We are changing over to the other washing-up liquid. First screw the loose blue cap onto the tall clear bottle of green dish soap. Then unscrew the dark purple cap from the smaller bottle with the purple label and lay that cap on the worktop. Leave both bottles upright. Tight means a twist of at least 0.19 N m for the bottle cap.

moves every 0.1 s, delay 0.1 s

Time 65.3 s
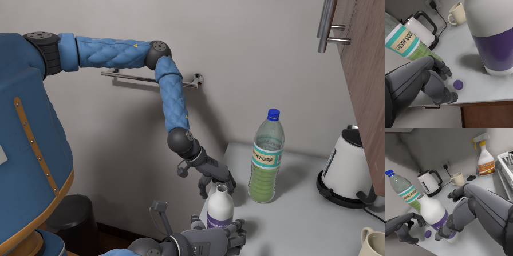C532 R509645369523547585597499475095t517491623i529602625m506602625r482603621e413602293 L511665417500600500400500496047t517485623i526422624m506422624r487460566e465577481

R478478473 L475465507e493482517
R475475478 L481474505
R475476482e485479474 L489484503
R482482488e490482482 L495492501
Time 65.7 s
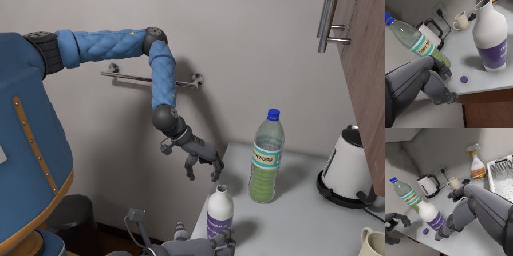C532 R500636357523547585597499474095t517491623i529602625m506602625r482603621e404595279 L502650420500600500400500496047t517485623i526422624m506422624r487460566e462570490

R489489493e494489490
R494494497e498495496
Re501497500
hold
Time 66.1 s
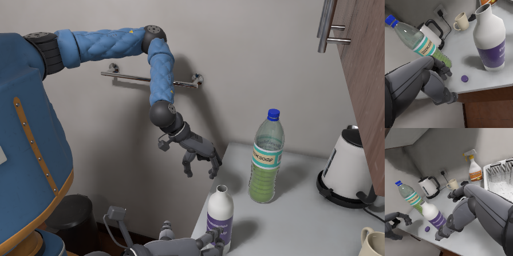C532 R495631353523547585597500475095t517491623i529602625m506602625r482603621e400590273 L501648420500600501400500496047t517485623i526422624m506422624r487460566e461569491

hold
hold
hold
hold
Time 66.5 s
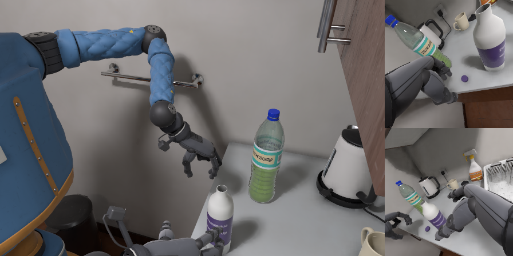C532 R495631353522547585597500475095t517491623i529602625m506602625r482603621e400590273 L501648420500600501400500496047t517485623i526422624m506422624r487460566e461569491

hold
hold
hold
hold
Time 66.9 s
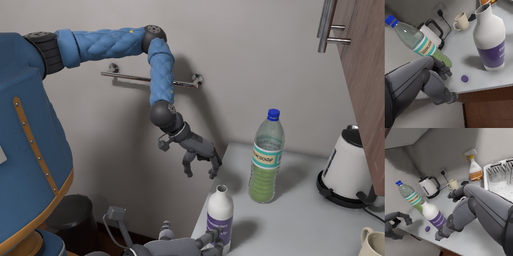C532 R495631353522547585597500475095t517491623i529602625m506602625r482603621e400590273 L501648420500600501400500496047t517485623i526422624m506422624r487460566e461569491

done
